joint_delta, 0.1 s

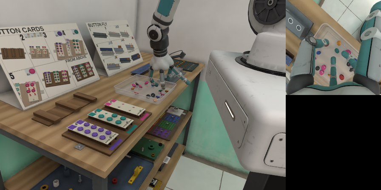R joints 61 47 104 -42 27 -79, 265 -524 52, -19 -28 -94, 53 78 -34, 51, tips 0 -34 147, 111 -36 131, 20 27 146, -20 27 147, -112 -37 129. Torso joints 780. Base. Camera 264 410 393, 9 -91 -41, -99 -13 8

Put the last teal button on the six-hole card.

R498500494513516517501t500500500i502499498m500500500r500500500l500500500
